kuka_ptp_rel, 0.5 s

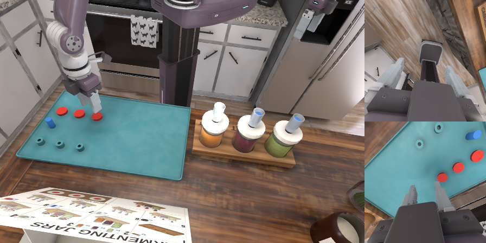R joints 80 43 31 77 1 29 -9, 140 -614 148, 1 0 -100, -95 -31 -1, 42. L joints -6 10 26 111 0 34 6, 385 151 300, 0 0 -100, 0 -100 0, 94. Torso joints 971. Base. Camera 664 -715 641, -46 45 -76, 63 77 8

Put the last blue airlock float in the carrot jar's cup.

R: PTP_REL {A1 10.66, A2 21.99, A3 -12.05, A4 -23.65, A5 -0.24, A6 13.68, A7 4.99}
L: PTP_REL {A1 0.10, A2 0.02, A3 0.00, A4 -0.01, A5 0.04, A6 -0.01, A7 -0.13}
